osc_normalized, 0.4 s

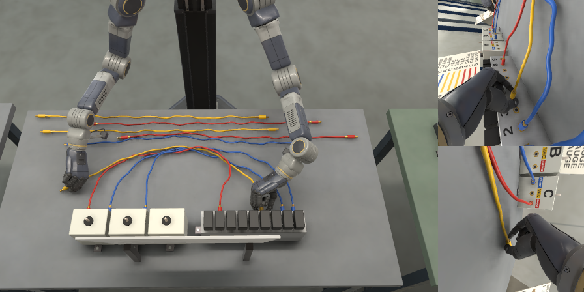R 586 -424 11, 42 -61 -67, 84 54 4, 7, tips 13 31 124, 15 63 125, 6 44 74, -10 41 66, -21 39 60. L 693 225 54, 71 -3 -70, 0 100 -4, 8, tips 15 -30 125, 16 -63 126, 6 -44 74, -10 -40 66, -22 -40 60. Base. Camera 1076 81 1202, -47 1 -88, 1 100 0

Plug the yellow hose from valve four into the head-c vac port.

[0.002, -0.004, -0.003, 0.000, 0.000, 0.000, 0.93, 0.004, 0.035, -0.001, 0.008, -0.030, 0.000, 0.000, 0.000, 0.000, 0.000, 0.000, 0.000, 0.000, 0.000, 0.000, 0.000, 0.000, 0.000, 0.000, 0.000, 0.000, 0.83, -0.004, -0.004, -0.007, 0.000, 0.000, 0.000, 0.000, 0.000, 0.000, 0.000, 0.000, 0.000, 0.000, 0.000, 0.000, 0.000, 0.000, 0.000]
